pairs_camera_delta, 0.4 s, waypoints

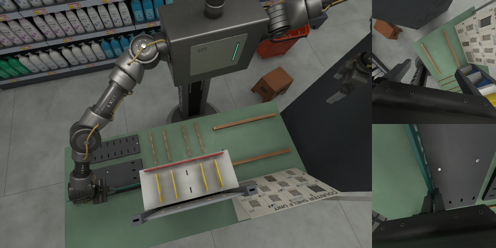R -397 359 1004, 29 29 91, -24 -90 36, 5. L 553 -135 692, 1 36 93, -47 82 -31, 110. Base. Camera 1109, -1 -36 -93

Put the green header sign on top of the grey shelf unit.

R: position x=+3 y=-36 z=-77 rotation rx=+0.2 ry=+0.3 rz=-0.7 grip=-5 | L: position x=+0 y=-1 z=+0 rotation rx=-0.1 ry=+0.0 rz=+0.0 | base forward=+0 left=+0 turn_left=+0.0
